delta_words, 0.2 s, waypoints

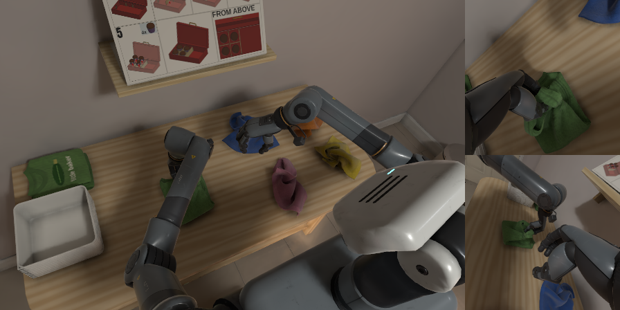R 139 754 567, -1 100 -1, -99 -1 13, 35, tips 17 21 123, 26 72 125, 6 72 125, -15 72 121. L -62 917 535, 25 85 -46, 42 -53 -74, 2, tips 17 -42 121, 25 -61 125, 6 -60 124, -13 -55 121. Base. Camera 1757, 8 81 58, 100 -10 0

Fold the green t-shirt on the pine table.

R right 0t500500500i500499500m500500500r500500500 L left 5 down 11 away 8 tipaway 0 close 2t505471484i498521491m500509496r500500500 B500500500
